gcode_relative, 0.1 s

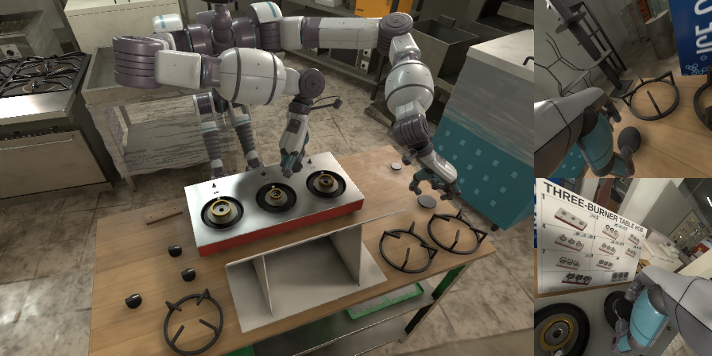R 697 59 168, 1 -1 -100, 68 -73 1, 26, tips 24 26 133, 25 90 135, 9 55 78. L 854 492 40, 2 2 -100, -65 -76 -3, 35, tips 23 -20 140, 23 -96 141, 8 -54 93. Base. Camera 1336 -237 817, -68 22 -70, 33 94 -2

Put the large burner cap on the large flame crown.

T1 G91 G1 X4.5 Y22.1 Z-5.2 A-0.1 B0.0 C-0.7 S10.7
T2 G91 G1 X0.0 Y0.0 Z0.0 A0.0 B0.0 C0.0 S35.0
